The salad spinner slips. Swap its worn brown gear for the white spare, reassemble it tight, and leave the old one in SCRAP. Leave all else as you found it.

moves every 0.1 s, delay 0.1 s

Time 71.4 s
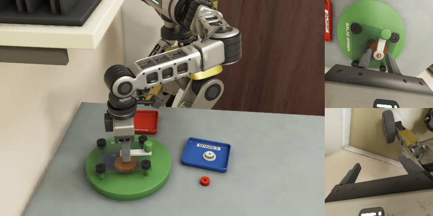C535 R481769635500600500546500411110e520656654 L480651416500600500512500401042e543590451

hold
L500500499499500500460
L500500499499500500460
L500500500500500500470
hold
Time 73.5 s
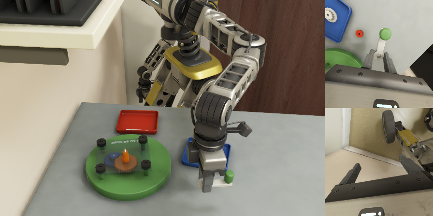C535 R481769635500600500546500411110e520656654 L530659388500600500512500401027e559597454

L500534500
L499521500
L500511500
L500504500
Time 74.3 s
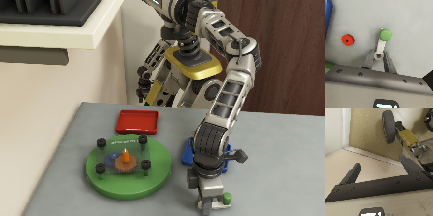C535 R481769635500600500546500411110e520656654 L530670388500600500513500401042e557599453

L500500500
hold
L500496500
L500489500
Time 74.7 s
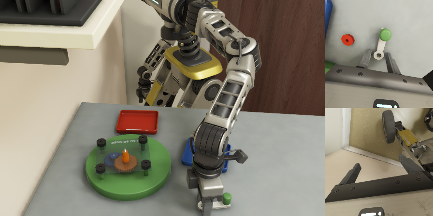C535 R481769635500600500546500411110e520656654 L530669388501600500513500401041e557598453

L500478500500505500500
L500465500500513500500
L498456502500525500500
L495452505501537500500
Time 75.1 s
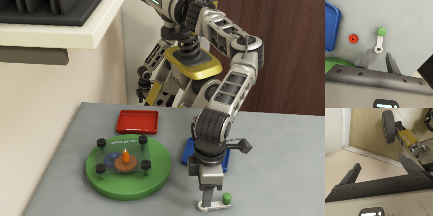C535 R481769635500600500546500411110e520656654 L529655388500600500492500400041e560597454

L489460513501545500500
L480474525500548500500
L472487535500548500500
L466495540500547499500
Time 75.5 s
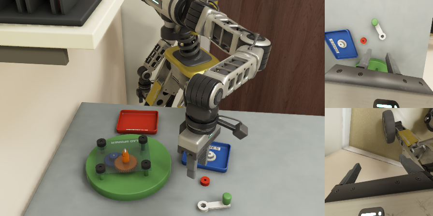C535 R481769635500600500546500411110e520656654 L521642398500600499429499429041e564597456

L463500543501547499500
L463501544501547500500
L463501545501546500500
L463501545501546500500
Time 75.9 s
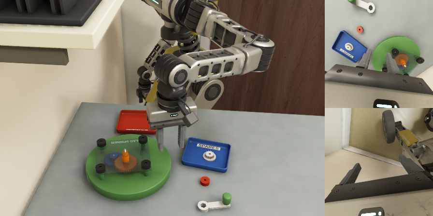C535 R481769635500600500546500411110e520656654 L503642419501600499400501502041e565598456

L465502542501545500500
L468503538501541500500
L476506528501533500500e488494497
Re498500499 L488510515501523500500e494494498
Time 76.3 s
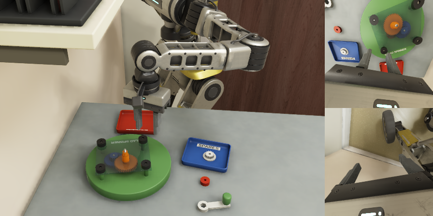C535 R481769635500600500546500411110e520656654 L492643433501600499414501552041e560596454

L496510505501513500500
L499505501501505501500
hold
hold
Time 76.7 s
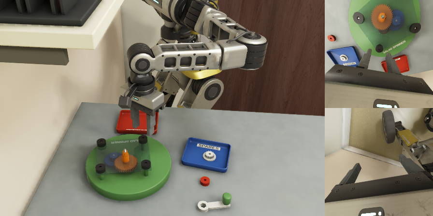C535 R481769635500600500546500411110e519656654 L491646434500600500421500562041e560595454

L500504500500500500496
L499509499
L499515499
L499518500
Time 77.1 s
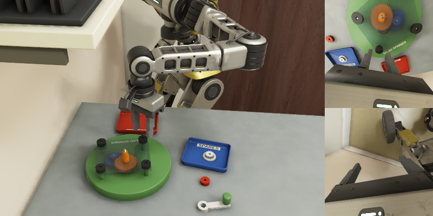C535 R481769635500600500546500411110e519656654 L491650434500600500421500562037e560595454

L499516500500499500500
L499511500
L500505499
hold
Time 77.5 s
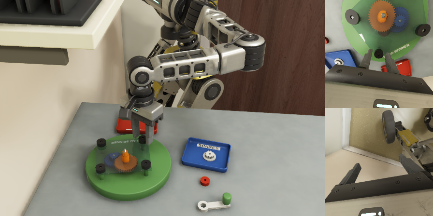C535 R481769635500600500546500411110e519656654 L490655434500600500421500561037e559596454

L500500500
hold
L500500500500500500462
hold
hold
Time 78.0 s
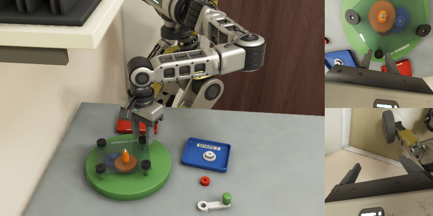C535 R481769635500600500546500411110e519656654 L490655434500600500421500561024e559596454

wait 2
L500501500
L500502500500499500500
L500503500500491500500
L500503500500479500500
L500502500500465500500
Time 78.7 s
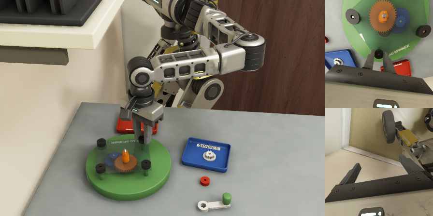C535 R481769635500600500546500411110e519656654 L490655434500600500416500554024e559596454

L500502500500454500500
L500501500500447500500
L500500500500443500500
L500500500500442500500
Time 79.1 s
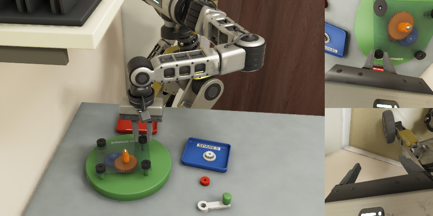C535 R481769635500600500546500411110e519656654 L490655434500600500403500475024e560596454

L500500500500443500500
L499500500500444500500
L499500500500444500500
L499500500500444500500
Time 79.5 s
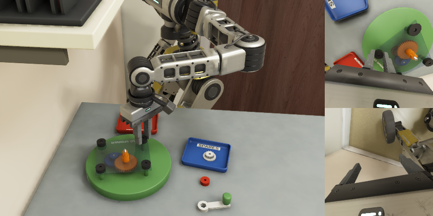C535 R481769635500600500546500411110e519656654 L491655434500600500446500416024e560596454

L499500500500444500500
L499500500500444500500
L499500500500444500500
Re500501500 L499500499500444500500e499496500
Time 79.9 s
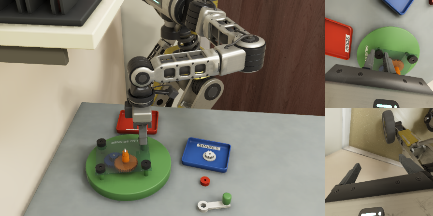C535 R481769635500600500546500411110e519656654 L491655434500600500538500407024e560597454

L499500499499444500500
L499500499499443500500
L499500500500444500500
L500500499500444500500
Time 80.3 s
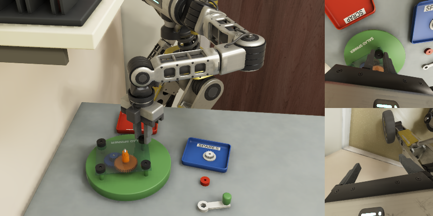C535 R481769635500600500546500411110e520656654 L490655434500600500594500467024e560596454

L500500499500444500500
L500500499500444500500
L500500499500444500500
L500500499500444500500
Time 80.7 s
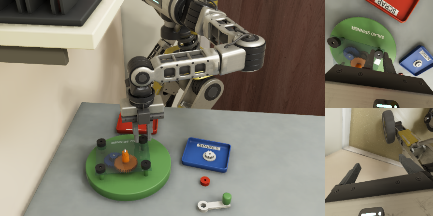C535 R481769635500600500546500411110e520656654 L490655434500600500592500539024e560596454

L500500499500444500500
L500500500500444500500
L500500500500448500500
L500500500500467500500
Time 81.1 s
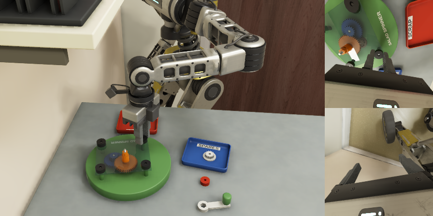C535 R481769635500600500546500411110e520656654 L490654434500600500524500597024e560597454

hold
L500500500500498500500
hold
hold
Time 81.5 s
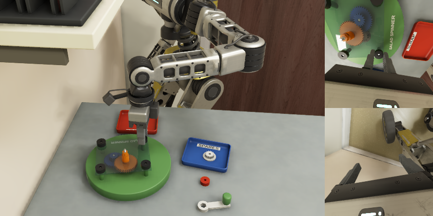C535 R481769635500600500546500411110e520656654 L490654434500600500513500599024e560597454

L500500500500500500510
L500500500500500500509
hold
hold
